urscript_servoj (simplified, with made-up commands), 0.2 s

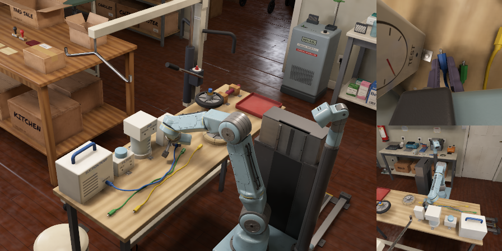R joints 70 14 -18 106 -49 60 67, 3 -478 24, -48 -25 -84, -47 88 1, 14. Torso joints 195. Base. Camera 1273 532 1174, -67 -50 -54, -62 78 6
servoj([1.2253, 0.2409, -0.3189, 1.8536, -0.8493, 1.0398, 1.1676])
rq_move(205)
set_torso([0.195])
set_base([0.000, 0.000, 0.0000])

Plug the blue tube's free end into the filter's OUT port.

servoj([1.2058, 0.2018, -0.3196, 1.7673, -0.8569, 1.1696, 1.0507])
rq_move(254)
set_base([0.000, 0.000, -0.0002])
